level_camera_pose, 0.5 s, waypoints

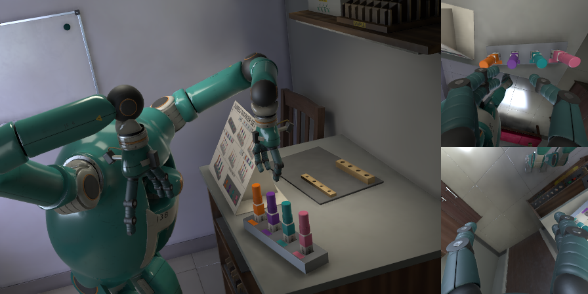R -223 486 920, 0 100 0, 38 0 93, 126, tips 0 -75 146, 12 74 147, -12 74 147. L 55 599 1265, -3 100 8, 39 9 -91, 50, tips 0 34 145, 12 -33 146, -12 -33 146. Base. Camera 832, -5 37 93, 99 14 0
R444622480500600500538500593126t500500500i500500500m500500500 L514650566497600508539509409050t500500500i500500500m500500500 B500500500

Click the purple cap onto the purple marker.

L515647565498600507539507408050t500500499
